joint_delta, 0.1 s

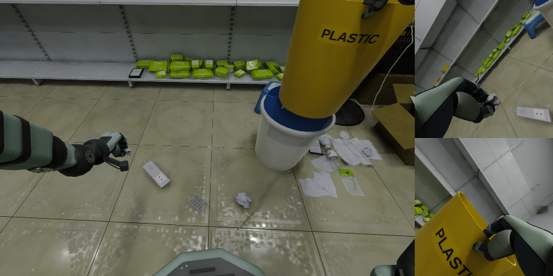R joints 161 11 -27 72 -10 -14 -3, 629 -462 824, 53 -18 -82, 79 -25 57, 0, tips 13 30 104, 18 43 106, 6 41 103, -10 41 101. L joints 150 3 -10 127 -14 28 -15, 520 228 480, 25 -2 -97, -96 7 -25, 8, tips 13 -29 104, 17 -50 105, 3 -48 106, -11 -45 103. Torso joints 215. Base. Head -6 48. Camera 133 -9 946, 66 -7 -75, -10 -99 0

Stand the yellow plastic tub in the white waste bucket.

R505498499508500511498499t503533481i498484493m498493496r501494496 L501501500502499501499499t500499500i500500500m500501499r500500500 B517501501 E499500
